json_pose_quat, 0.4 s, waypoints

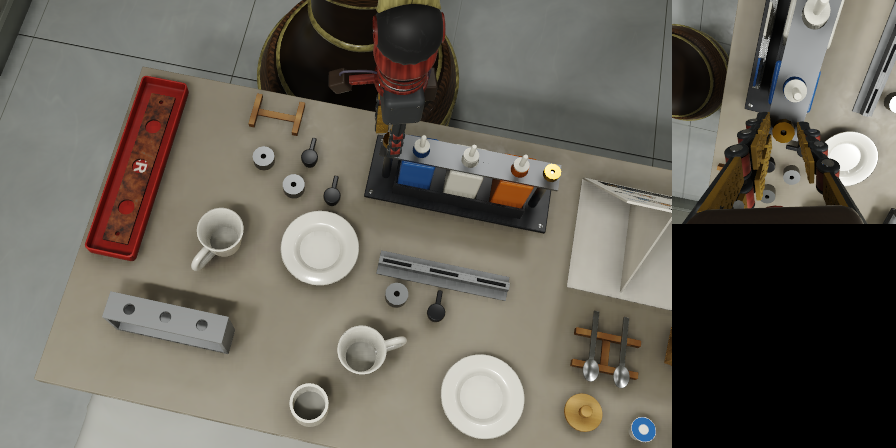R 476 353 152, 0 0 -100, 77 63 0, 29. Camera 965 582 1221, -29 -19 -94, -57 82 0
{"arm": {"position": [0.476, 0.353, 0.152], "rotation": [0.001, -0.428, -0.904, 0.000], "gripper": 0.029}}

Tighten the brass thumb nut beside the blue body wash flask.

{"arm": {"rotation": [-0.001, 0.043, -0.999, 0.000]}}
